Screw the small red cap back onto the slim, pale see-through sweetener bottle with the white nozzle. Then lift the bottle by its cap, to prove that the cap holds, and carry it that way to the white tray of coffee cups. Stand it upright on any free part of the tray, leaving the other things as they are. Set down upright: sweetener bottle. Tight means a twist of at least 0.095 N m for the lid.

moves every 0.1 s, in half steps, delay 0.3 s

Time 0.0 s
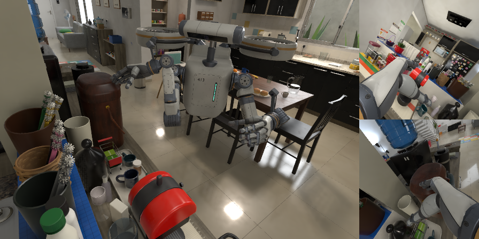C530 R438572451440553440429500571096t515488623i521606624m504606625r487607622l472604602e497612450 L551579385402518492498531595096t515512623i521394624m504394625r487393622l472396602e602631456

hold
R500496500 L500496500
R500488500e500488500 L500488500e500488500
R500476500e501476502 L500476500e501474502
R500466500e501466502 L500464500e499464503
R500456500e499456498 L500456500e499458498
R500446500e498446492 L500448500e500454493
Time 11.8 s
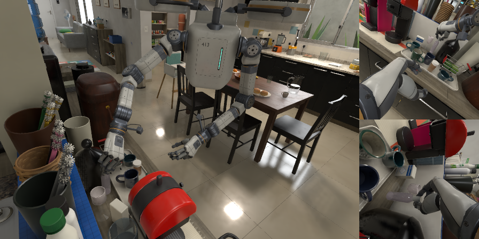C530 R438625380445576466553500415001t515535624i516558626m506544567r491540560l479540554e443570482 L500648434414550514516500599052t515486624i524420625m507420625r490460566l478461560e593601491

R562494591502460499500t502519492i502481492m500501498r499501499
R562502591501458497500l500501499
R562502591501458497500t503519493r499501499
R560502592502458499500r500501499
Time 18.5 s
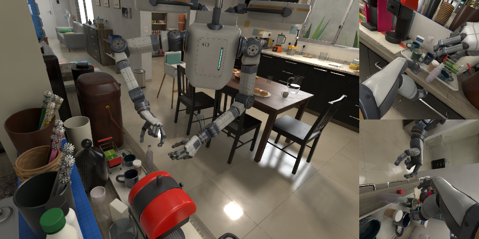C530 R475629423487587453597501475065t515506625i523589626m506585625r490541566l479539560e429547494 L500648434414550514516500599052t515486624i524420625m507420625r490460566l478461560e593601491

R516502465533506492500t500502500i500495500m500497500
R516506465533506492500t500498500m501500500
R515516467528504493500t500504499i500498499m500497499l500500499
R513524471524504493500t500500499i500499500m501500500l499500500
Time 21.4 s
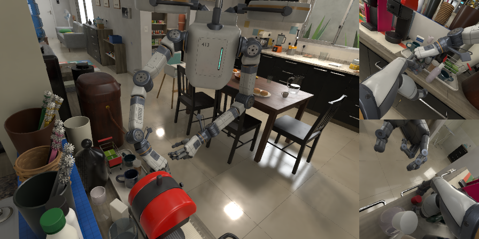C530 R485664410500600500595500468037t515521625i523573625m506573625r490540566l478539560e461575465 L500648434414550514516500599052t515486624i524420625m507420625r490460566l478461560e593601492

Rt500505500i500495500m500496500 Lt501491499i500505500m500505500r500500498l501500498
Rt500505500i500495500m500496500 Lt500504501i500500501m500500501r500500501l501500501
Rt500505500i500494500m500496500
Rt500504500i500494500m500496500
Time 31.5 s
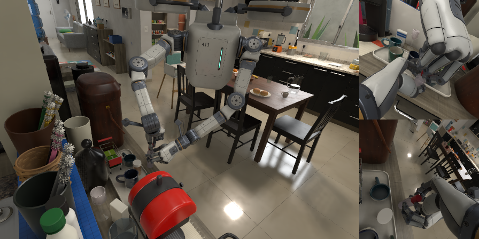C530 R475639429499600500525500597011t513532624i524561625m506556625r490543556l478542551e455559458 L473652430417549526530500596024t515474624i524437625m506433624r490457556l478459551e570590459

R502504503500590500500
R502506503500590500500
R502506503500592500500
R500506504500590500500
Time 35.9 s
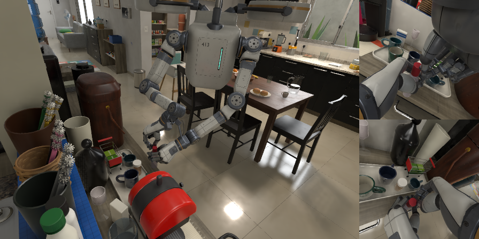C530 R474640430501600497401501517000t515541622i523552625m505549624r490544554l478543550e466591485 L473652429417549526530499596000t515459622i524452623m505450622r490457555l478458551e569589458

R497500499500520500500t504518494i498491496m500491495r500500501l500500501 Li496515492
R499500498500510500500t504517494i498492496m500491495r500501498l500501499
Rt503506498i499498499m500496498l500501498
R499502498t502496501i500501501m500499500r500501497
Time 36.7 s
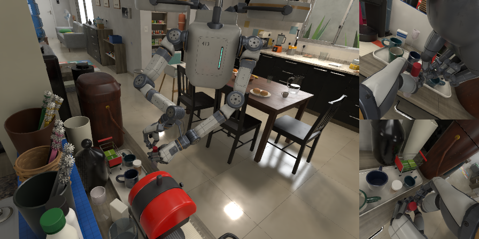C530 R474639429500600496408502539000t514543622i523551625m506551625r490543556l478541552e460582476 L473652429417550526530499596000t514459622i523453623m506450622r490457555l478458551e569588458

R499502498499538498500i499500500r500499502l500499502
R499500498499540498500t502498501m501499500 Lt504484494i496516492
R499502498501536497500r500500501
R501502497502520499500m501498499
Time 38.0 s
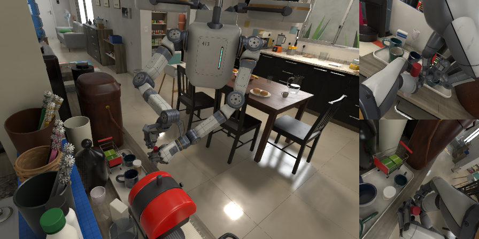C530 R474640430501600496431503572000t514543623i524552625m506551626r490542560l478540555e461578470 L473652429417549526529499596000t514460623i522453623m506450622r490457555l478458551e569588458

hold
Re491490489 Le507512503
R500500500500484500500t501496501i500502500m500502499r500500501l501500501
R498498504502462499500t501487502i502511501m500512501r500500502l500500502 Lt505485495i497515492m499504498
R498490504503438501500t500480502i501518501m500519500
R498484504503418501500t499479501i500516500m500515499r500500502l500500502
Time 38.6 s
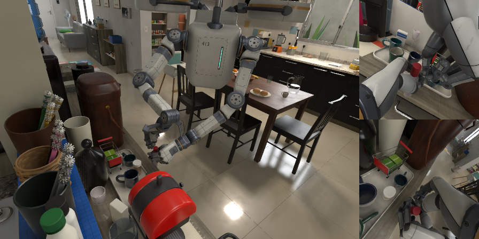C530 R473640430500600496430503571000t515542623i524551625m506551626r490542560l478540555e459577469 L473652429417549526529500596000t515460623i522453623m506450622r490457555l478458551e570590458

R499476503503404501500t499481500i499513499m500512499r500500502
R502468499504398502500t500485500l500500502e449456516
R502466499504396502500t500492500r500500502e445448521 L497500502499500498500
R503470498503400501500t500501500e445448533 L497496502497500499500t506483494i497515492m500505498
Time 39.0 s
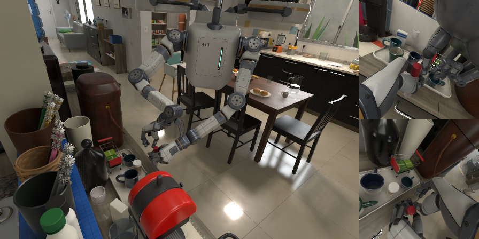C530 R473637431501600498404502528027t515526624i525568626m506568625r490542563l478540557e451572472 L473652429417549526530500596000t514461623i521453623m505451622r490457555l478458551e570590458

R506476494500402500500t500504500r500499501l501500501e449450540 L496494500495500499500
R507482489500404500500t500505500r500499501 L494496501493500497500
R509490488502408499500l501499501 L492500502492500498500
R509496488502414499500r500499501 L492500502492500498500
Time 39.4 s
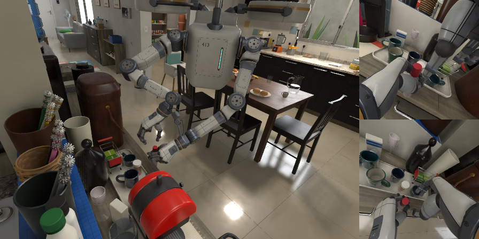C530 R473630430500600500412500452041t515517624i524573625m506573625r490541565l478540559e440561479 L472651429418551525530501595000t514461623i522453623m505451622r490457555l478458551e571591459

R506502490499426498500 L493502500492500498500
R504504491499442498500 L492500502492500498500
R502504496499464498500 L492500502491500496500
R501502497499486498500 L494502501492500495500
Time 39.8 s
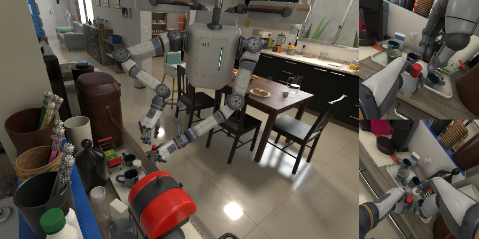C530 R475628427500600500462500407038t515520624i524574625m506573625r490540566l479539560e432553488 L471651429419554522530506595000t514461623i522454623m505451622r490457555l478458551e569591461

R499500498500498500500 L496502500
hold
hold
hold
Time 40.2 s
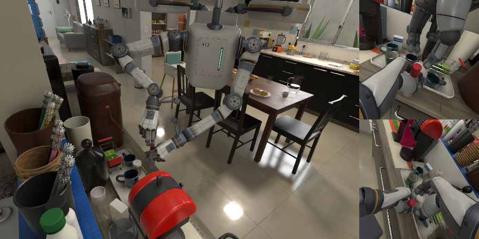C530 R476628426500600500485500401038t515520624i524574625m506573625r490540566l479539560e431551490 L469652430420557519530511595000t514461623i522454623m505451622r490457555l478458551e567592464

hold
L500498500e498494492
Le498490485
Le498490480
L499500498e496490481
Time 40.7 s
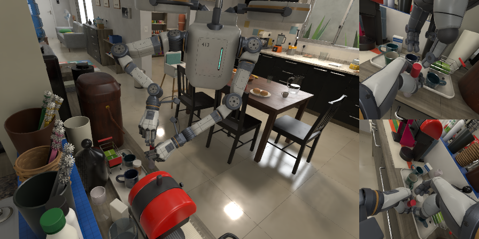C530 R476628426500600500484500401038t515520624i524574625m506573625r490540566l479539560e431551490 L469652430420557519530511595000t514461623i522454623m505451622r490457555l478458551e567591463

Lt506482493m500505496e493488481
Le491486482
Le491484482
L500502500
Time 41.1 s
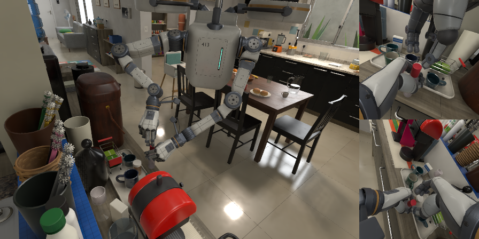C530 R476628426500600500484500401038t515520624i524574625m506573625r490540566l479539560e431551490 L469652430420557519530511595000t514461623i522454623m505451622r490457555l478458551e566589459

L500506500e490492494
L500508500e487494498
L500508500497500499500e489498504
L500510500e491502508
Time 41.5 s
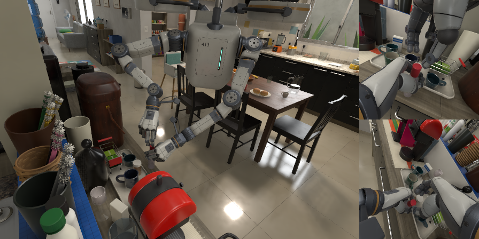C530 R476628426500600500484500401038t515520624i524574625m506573625r490540566l479539560e431551490 L469652430420557519530511595000t514460623i522454623m506451622r490457555l478458551e564586456

L501498502502500499500e505502497
hold
hold
L500500500
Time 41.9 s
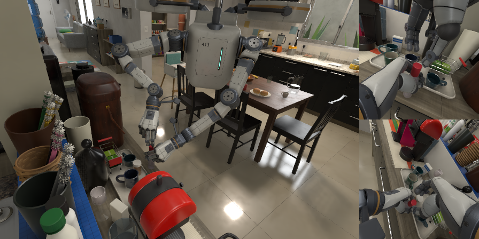C530 R476628426500600500484500401038t515520624i524574625m506573625r490540566l479539560e431551490 L469653430421558519530511595000t515461623i522454623m506451621r490457555l478458551e563586456

hold
Li496515492m500504499
L500500500498500501500t503491497i498508496m500502499
Lt500501500i500501500m500500499
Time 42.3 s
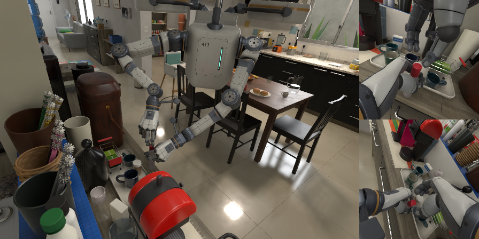C530 R476628426500600500484500401038t515520624i524574625m506573625r490540566l479539560e431551490 L469653430420558519530511595000t515461623i522454623m506452621r490457555l478458551e564586456

Lt500502500i500498500m500498500
Lt500503500i500495500m500496500
L502500499t500510500i502484501m500487501r500501502l500501501
Lt500526500i502471502m500476502r501504504l501502505
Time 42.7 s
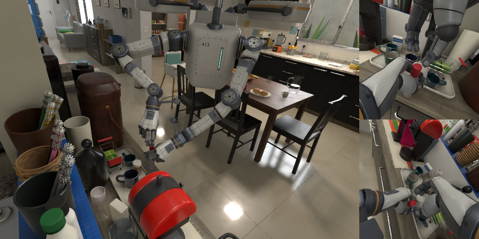C530 R476628426500600500484500401038t515520624i524574625m506573625r490540566l479539560e431551490 L469653430420557518530512595000t514463624i523453623m506451622r490457555l478458551e564586456

Lt500520501i501477502m500480503r500501505l500501503
Lt500512500i499485500m500484502r500501503l501502505
Li499495500r500499505l500500503
Li499497500l500500502
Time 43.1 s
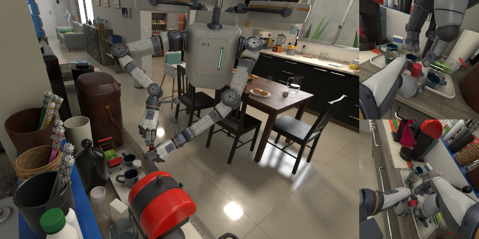C530 R476628426500600500484500401038t515520624i524574625m506573625r490540566l479539560e431551490 L469653430420557518530512595039t515483624i525428625m506430624r490460559l478459554e564586456

Ll500500502
Lr500500502
L502500499503500501500
L508502498505498504500l501500501
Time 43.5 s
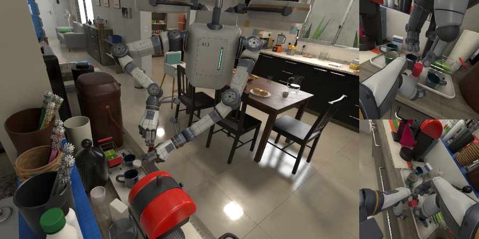C530 R476628426500600500484500401038t515520624i524574625m506573625r490540566l479539560e431551490 L469653430420557518530512595048t515485624i523422625m506422625r490459564l478460557e564586456

L512502497506498506500r500501501
L514502496508498505500e515508502
L514502496508496505500l500501501
L515504498509496507500
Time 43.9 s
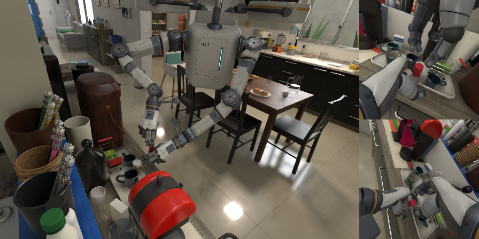C530 R476628426500600500484500401038t515520624i524574625m506573625r490540566l479539560e431551490 L471653429419555519529510595048t515485624i523422625m506422625r490459565l479460559e565586456

L512502497509498507500
L513502495508498505500
L514502496509496507500e511506503
L512502497507496508500e512508504
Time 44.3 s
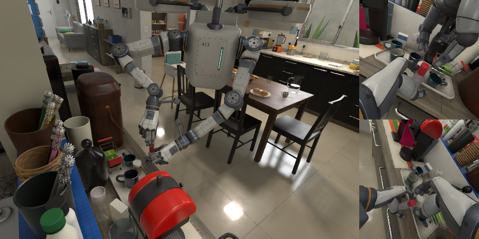C530 R476628426500600500484500401038t515520624i524574625m506573625r490540566l479539560e431551490 L474653429416550521527505596048t515485624i523422625m506422625r490460566l478461560e568587456

L511502498505498504500e508506502
hold
hold
hold
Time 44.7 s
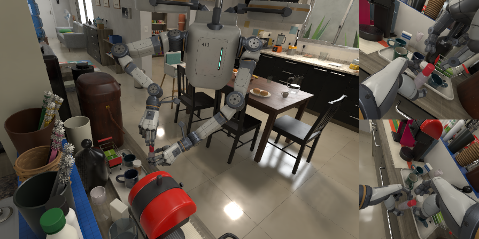C530 R476628426500600500484500401038t515520624i524574625m506573625r490540566l479539560e431551490 L476653428413545521524501597048t515485624i523422625m506422625r490460566l478461560e570589457

hold
R498508501 L498500501t500495500i500505500m500504500
R498516501 L496500500
R497522502 Lm500504500
R497522502 Lt500496500i500504500m500504500
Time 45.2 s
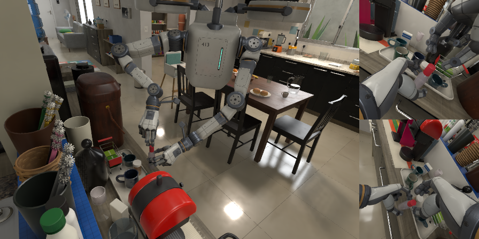C530 R475629426500600500484500401038t515520624i524574625m506573625r490540566l479539560e431552490 L476653428413545521524501597047t515484624i523423625m506423625r490460566l478461560e570589457

R498522501 Li500504500m500504500
R498524501 Lt500497500i500504500m500504500
R498524501 Lt500497500i500504500m500504500
R498520501 Lt500497500i500504500m500504500
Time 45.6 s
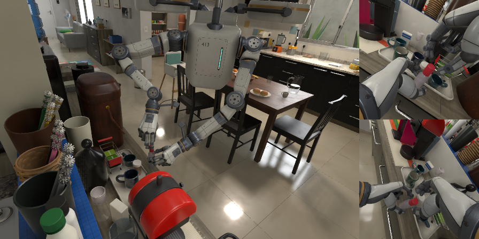C530 R475634426500600500484500401038t515520624i524574625m506573625r490540566l479539560e432554490 L476653428413545521524501597035t515479624i523429625m506429625r490460566l478461560e569588457

R500518500 Lt500497500i500504500m500504500
R500514500 Lt500501500i500504500m500499500
R500508500 Lt501495499i500502499m500502499
Lt502484496i499506498m500507497r500500498l501499498
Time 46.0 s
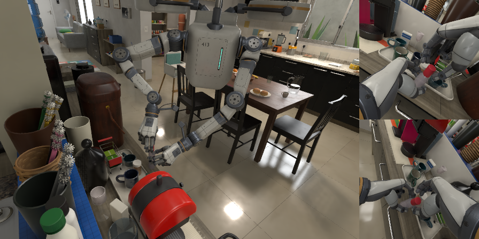C530 R474638426500600500484500401038t515520624i524574625m506573625r490540566l479539560e433556489 L476653428413545521524501597029t515477624i523433625m506432625r490460566l478461560e569588457

Lt503473493i499510497m500512496r500500497
Lt503473491i498512496m499512495l501500497
Rt500504500i500496500m500495500 Li498514496m499513496r500500497l500500497
R499500503 Lm499514495r500500497
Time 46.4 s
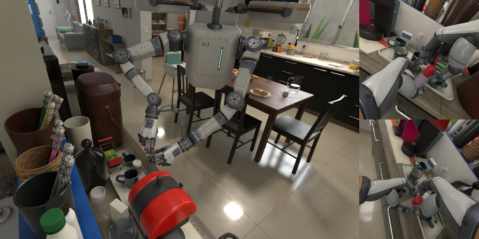C530 R474639426500600500484500401038t515520624i524574625m506573625r490540566l479539560e433556489 L476653428413545521524501597026t515474624i523434625m506433625r490460564l479460558e569588457

R500500504i500496500m500495500 Lt502475492i499515496r500500497l500500498
Rt500503500i500496500m500495500 Lr500500497l501499498
Rt500503500i500496500m500495500
Rt500503500i500496500m500495500 Lt502474491r500499497l500499498
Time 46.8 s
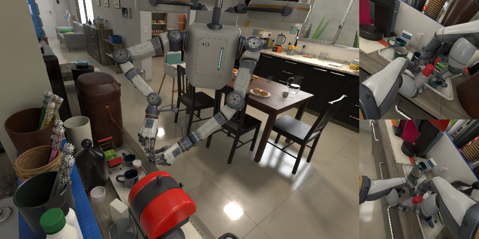C530 R474639427500600500484500401030t515524624i524570625m506568625r490540566l479539560e433556489 L476653428413545521524501597025t515474624i523434625m506433625r490460561l479460555e569588457

Rt500503500i500496500m500495500
Rt500504500i500496500m500495500 Ll500500498
Ri500496500m500495500
Rt500504500i500496500m500495500 Lr499499499l500499499
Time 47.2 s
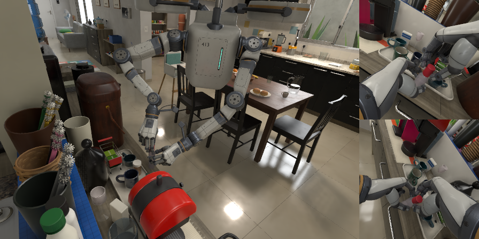C530 R475639427500600500484500401021t515527624i524565625m506562625r490540566l479539560e433556489 L476653428413545521524501597025t515474624i524435625m506433625r491459558l479459553e569588457

Rt500499500i500496500m500500499
Ri500496500m500501499
Rt500503499i499500500m500498499 Lr500498499
R500500500500502500500t501512497i499497498m500493498r500500499l500500499
R500500500500510500500t501516496i498495498m500492497r500500497l500500497
R500502500500518500500t501517496i499493498m499491497l501500497
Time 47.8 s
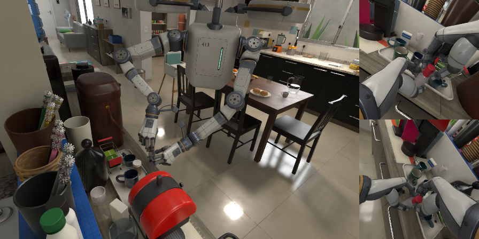C530 R475639427500600500484500401018t515527624i524560626m506560625r490540566l479539560e433556489 L476653428413545521524501597025t515474624i524435625m506433625r490458557l478458551e569588457

R500502500500526500500t501517495m499491496r500500497
R500502500500530500500i499493498m499490496r500500497l501501497
R500504500500532500500t503519494i498492497m499489495
R500502500500532500500t504521493i498492497m499488495r500500497
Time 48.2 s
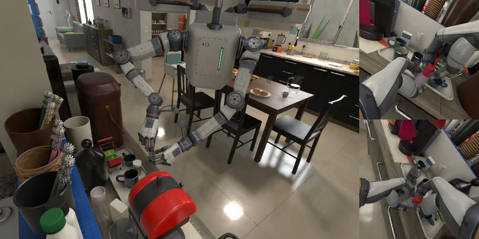C530 R474639427500600500474500403014t515530624i524559625m506559626r490540563l479539557e434558488 L476653428413545521524501597025t515474624i524435625m506433625r490457556l478458551e569588457

R500502500501532502500t506522493i498491497m500487494r500500497l500500498
R499502498501532502500l500500498
R499502498500530500500r499501498l500500498
R500502500500528500500t507523492i498492497r499501498l500501498
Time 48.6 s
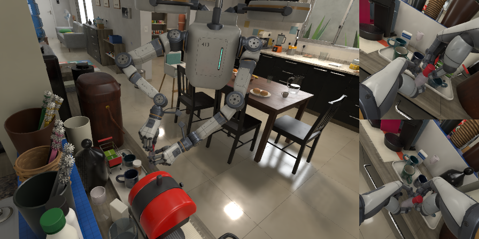C530 R475640427500600500452500412013t512531624i524559625m505558626r491540560l479540554e437562485 L476653428413545521524501597025t515474624i524434625m506433625r490457556l478458551e569588457

R500502500500520500500
R500502500500512500500
R502502499500510500500t509523492r500502499l500501499
R500502500500510500500
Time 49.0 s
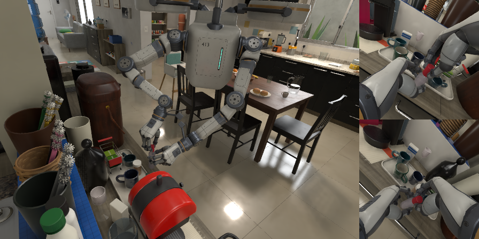C530 R474640427500600500434500425013t511530624i524558625m508559626r490541557l479540552e440566483 L476653428413545522524501597025t515474624i524434625m506433625r490457556l478458551e570588457

R500502500500510500500t511523492m498486493
R500500500502510499500
R500500500500500500500 L500500500500500500500
hold
